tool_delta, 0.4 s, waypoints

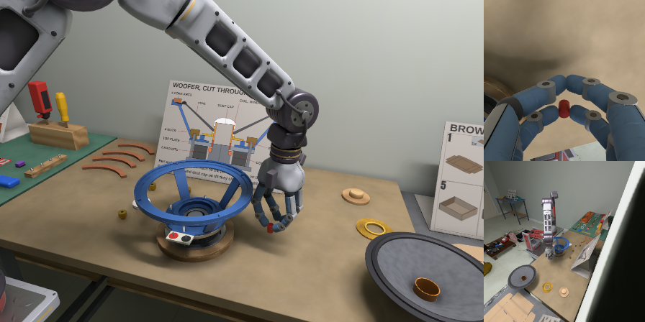R 93 412 543, -2 100 -3, 81 1 -59, 0, tips 19 -4 146, 18 8 147, -18 12 146, -18 -14 146. Base. Camera 488, 2 45 89, 100 -5 0

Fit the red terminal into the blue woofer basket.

R475474412t500505498i500493497m500494498r500506498 B500500500
